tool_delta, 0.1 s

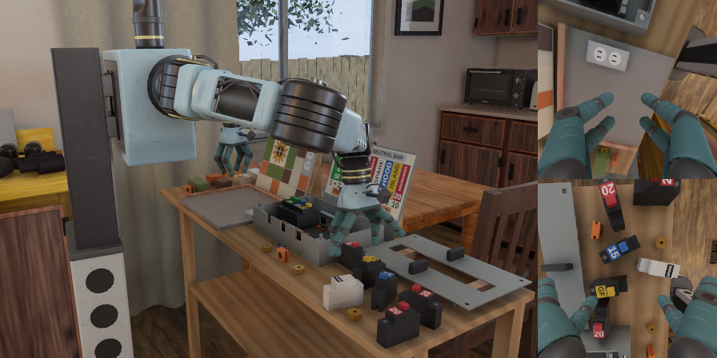R 187 393 905, 9 98 -15, -87 0 -49, 112, tips 19 -92 115, 19 92 115, -19 51 131, -19 -51 131. L -112 350 1408, 0 100 0, -70 0 -72, 35, tips 19 25 131, 19 -26 131, -19 -25 131, -19 25 131. Base. Camera 497, 0 26 96, 100 2 0

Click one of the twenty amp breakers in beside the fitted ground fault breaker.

R577523513500499501500t500500499i500499500m500500500r500500500 L500500500500500500501t500500500i500500500m500500501r500500500
